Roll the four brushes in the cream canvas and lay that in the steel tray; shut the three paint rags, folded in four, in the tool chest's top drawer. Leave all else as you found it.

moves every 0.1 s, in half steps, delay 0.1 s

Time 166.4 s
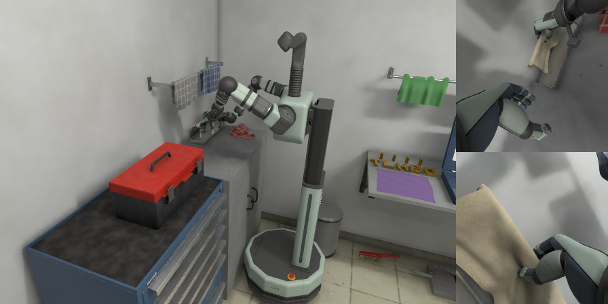C526 R461681750434566536435426517009t512521605i517545606m503542606r490556602e553614747 L472675677500600500570500428050t513492604i517429605m503429605r489429602e501587602

R525472488486502475500
R530474488485502474500
R533476487485504474500
R540482486486506471500
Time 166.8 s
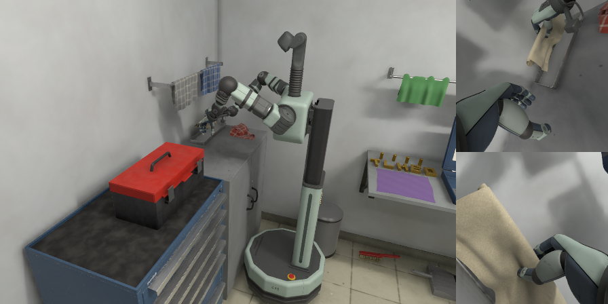C526 R466677748445578530425438524009t512521605i517545606m503542606r490556602e561610753 L472675677500600500570500428050t513492604i517429605m503429605r489429602e501587602

R544486487488506470500
R548490485488506470500
R550492485490506470500
R549490487491508471500
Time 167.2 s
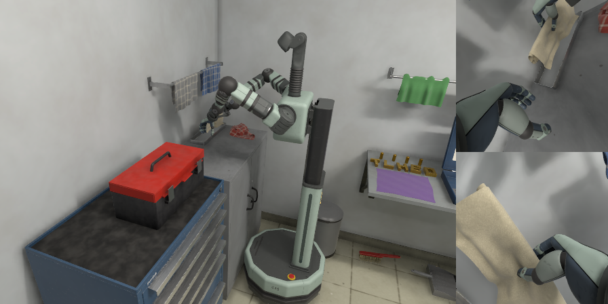C526 R475675745464590523415458532009t512522605i517545606m503542606r490556602e568605755 L472675677500600500570500428050t513492604i517429605m503429605r489429602e501587602

R547490488492510473500e496480491
R545492489490514476500
R541494490490520480500
R538494493490524487500
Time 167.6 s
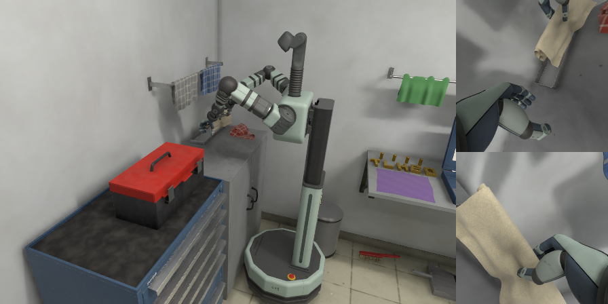C526 R486673742484597518412477541009t512522605i517545606m503542606r490556602e568600754 L472675677500600500570500428050t513492604i517429605m503429605r489429602e501587602

R535494495491528488500
R533494496492530490500
R533492496492530490500
R533492496492528490500e483472472
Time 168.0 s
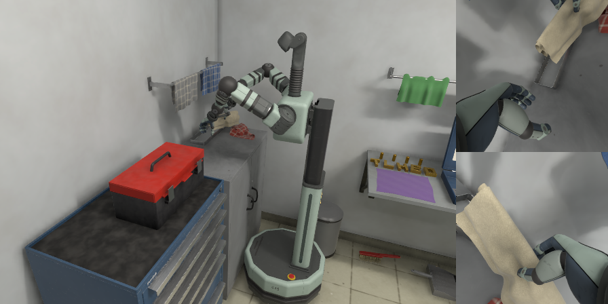C526 R495673741497599512422490561009t512522605i517545606m503542606r490556602e564595749 L472675677500600500570500428050t513492604i517429605m503429605r489429602e501587602

R533494496492528490500e483464468
R533494496492528490500e486468469
R533494496492530490500e489472472
R533494497492530490500e491474471
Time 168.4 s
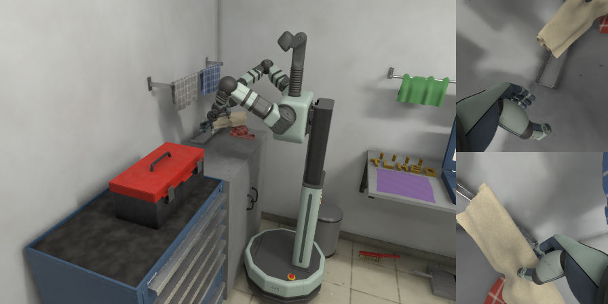C526 R501672741505600506434498575009t512522605i517545606m503542606r490556602e562590744 L472675677500600500570500428050t513492604i517429605m503429605r489429602e501587602

R533494497492528490500e493474472 L502498499
R529494497493528492500e495476476
R525496497491528495500e494480479
R519498499490528496500e494484481
